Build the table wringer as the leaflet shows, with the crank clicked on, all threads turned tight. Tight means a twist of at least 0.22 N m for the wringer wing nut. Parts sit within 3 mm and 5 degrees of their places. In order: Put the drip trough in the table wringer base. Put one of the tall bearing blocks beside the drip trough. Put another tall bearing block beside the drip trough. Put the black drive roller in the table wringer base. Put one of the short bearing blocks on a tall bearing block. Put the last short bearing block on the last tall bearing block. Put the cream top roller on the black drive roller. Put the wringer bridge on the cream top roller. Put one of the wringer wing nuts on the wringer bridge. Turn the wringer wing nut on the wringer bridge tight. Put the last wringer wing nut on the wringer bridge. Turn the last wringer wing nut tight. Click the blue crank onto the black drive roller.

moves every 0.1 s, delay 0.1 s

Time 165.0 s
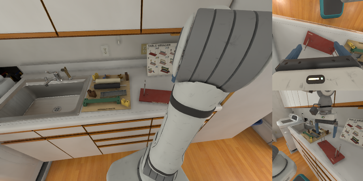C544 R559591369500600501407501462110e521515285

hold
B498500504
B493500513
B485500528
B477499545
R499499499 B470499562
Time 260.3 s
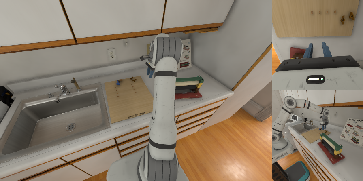C544 R518629427491600496461501592031e519541342

R458522535503497495500
R454517531502498497500
R454513527501498498500
R462508521501499499500
R472505514
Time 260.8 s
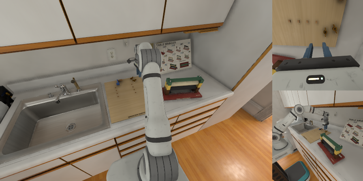C544 R497640444500600499457501590031e507558355

R486502506
hold
R500499500
hold
R500502500
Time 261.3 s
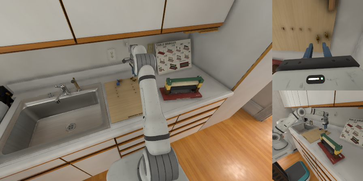C544 R489641448500600500456500590031e503563358

R501512500500501500500
R501522501
R501531501500501500500
R500534501501501500500
R500530499
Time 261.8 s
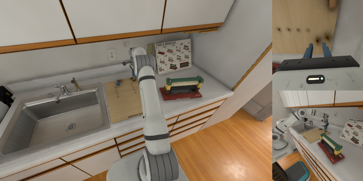C544 R489649448500600500457500590031e503566360

R500521500500500500468
R500512499500500500500
R500506500
hold
hold
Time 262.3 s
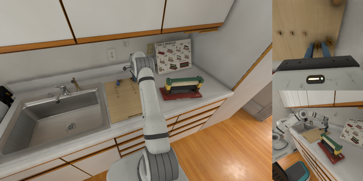C544 R489659449500600501458499591023e502569361

hold
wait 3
R506493497
R514485495
R528477492
R540476488
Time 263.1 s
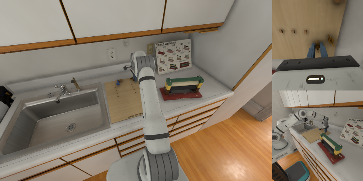C544 R492656448500600501458500591016e504566360

R549476486
R552476485
R553476485
R553476486
R554477486
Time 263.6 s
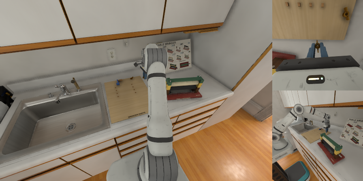C544 R515644441500600501458499591016e516554353

R554478487
R554479487
R554479487
R555479487
R555480488500500500500
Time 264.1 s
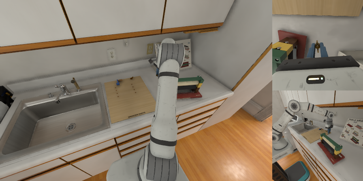C544 R543633434500600501458499591016e528547346

R556481489
R556482489
R556482489
R556483490
R556484491
